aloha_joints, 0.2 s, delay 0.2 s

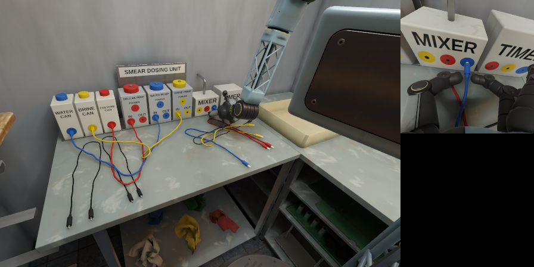R joints 41 87 11 98 -13 -64 68, 734 -346 846, 83 -31 -46, -28 -95 14, 16, tips 0 -22 160, 30 126 155, 0 17 161, -30 126 156. Torso joints 803. Camera 119 391 1332, 59 -58 -56, -67 -74 7
[0.710, 1.516, 0.186, 1.708, -0.230, -1.119, 1.188, 0.10, 0.000, -0.022, 0.160, 0.030, 0.126, 0.155, 0.000, 0.017, 0.161, -0.030, 0.126, 0.156, 0.803]

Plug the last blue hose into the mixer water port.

[0.727, 1.568, 0.186, 1.684, -0.290, -1.238, 1.203, 0.09, 0.000, -0.020, 0.159, 0.030, 0.126, 0.156, 0.000, 0.017, 0.161, -0.030, 0.126, 0.156, 0.803]
